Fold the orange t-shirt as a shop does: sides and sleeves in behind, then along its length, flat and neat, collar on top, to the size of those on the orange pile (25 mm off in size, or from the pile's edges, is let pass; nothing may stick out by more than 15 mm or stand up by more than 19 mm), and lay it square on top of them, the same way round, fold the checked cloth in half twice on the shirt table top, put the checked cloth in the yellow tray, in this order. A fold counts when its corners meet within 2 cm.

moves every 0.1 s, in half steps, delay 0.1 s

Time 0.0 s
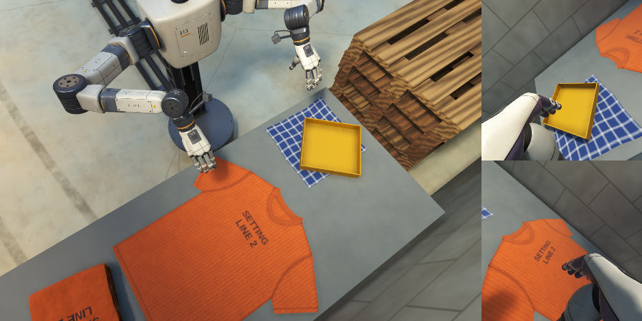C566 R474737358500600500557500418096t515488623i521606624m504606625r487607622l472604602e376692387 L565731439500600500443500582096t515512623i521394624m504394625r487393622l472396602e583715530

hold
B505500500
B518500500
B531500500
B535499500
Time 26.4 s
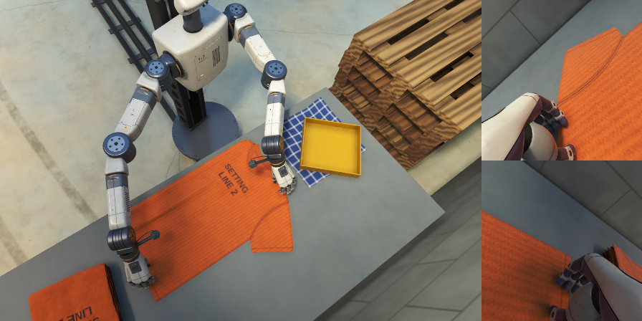C566 R421798263500600500534500406032t515523624i521571626m504570626r488571621l473573609e396744365 L548798349500600500448500585031t515476625i521430626m504430626r488429622l472427610e541747454

R500504500 L500504500
R500506500 L500506500
R500508500 L500506500
R500508500 L500508500
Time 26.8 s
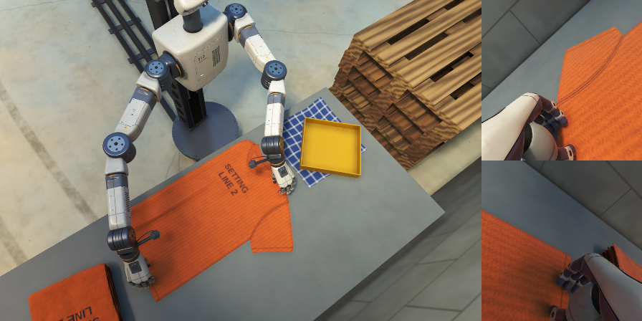C566 R421799263500600500534500406032t515523624i521571626m504570626r488571621l473573609e396744365 L548799349500600500448500585031t515476625i521430626m504430626r488429622l472427610e541747454

R500508500 L500508500
R500508500i500500499 L500508500t500501500
hold
R500508500m499500499
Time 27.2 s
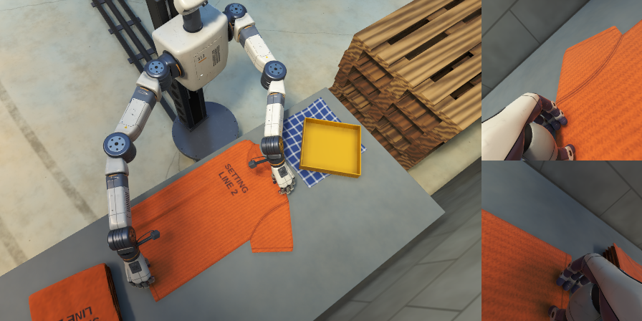C566 R421799263500600500534499406032t515523624i521570625m504570626r488571621l473573609e397744365 L547799350501600499448501585031t515476624i521430626m504430626r488429622l472427610e541748454

Ri501500500
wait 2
Rt500504500i500496500m500496500r500496500l500495500 Lt500496500i500506500m500506500r500505500l500504500
hold
R500508500t500504500m501496501r500496500l500495500 Lt500495500i500506500r500505500l500505500
R499510498t500504500i500496500m501496501r500496500l500495500 Lt500495500i500506500m500506500r500505500l500505500
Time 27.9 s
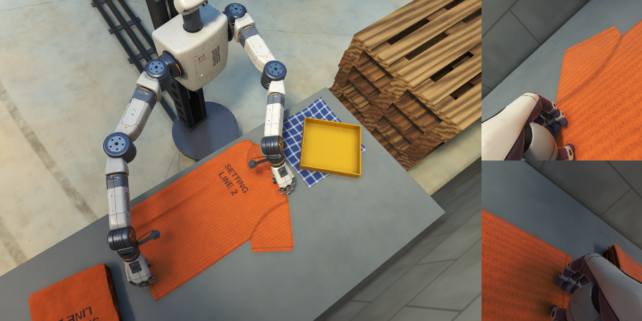C566 R421799263500600500534500406027t515525624i521568625m503568625r488568621l473569609e397744365 L547799350501600499448501585026t515474624i521434626m504434626r488433622l472430610e541748454

R499510498t500504500i500496500m500496500r500496500 L499510498i500506500m500506500r500505500l500506500
Rt500504500m500495500r500496500l500495500 Lt500496500i500506500r500505500l500506500
Rt500505500i500496500m500495500r500496500l500496500 Lt500495500i500506500m500506500r500505500l500506500
Ri500496500m500496500r500496500l500496500 L502510499t500495500i500506500m500506500r500505500l500506500
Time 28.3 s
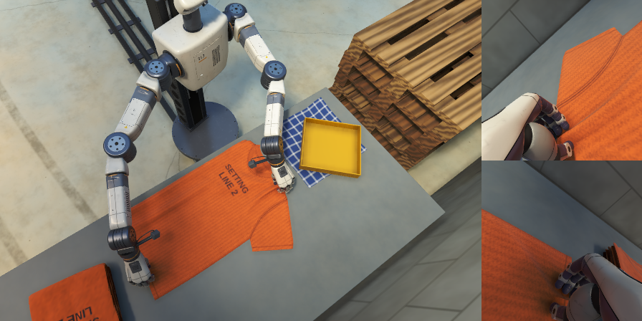C566 R421799264500600500534500406020t515528624i521564625m504563625r488564621l473564609e397744365 L547799350501600499448501585015t515470625i521440626m504440626r488438622l472437610e541748454

Rt500505500i500496500m500495500r500496500l500496500 Lt500495500i500507500m500506500r500505500l500506500
Rt500505500i500496500m500495500r500496500l500496500 Lt500495500i500507500m500506500r500505500l500506499
Rt500506500i500496500r500496500l500496500 Lt500494500i500507499m500506500r500505500l500506499
Rt500506500i500496500m500495500r500496500l500496500 Lt500494499i500507498m500506499r500505500l501506500
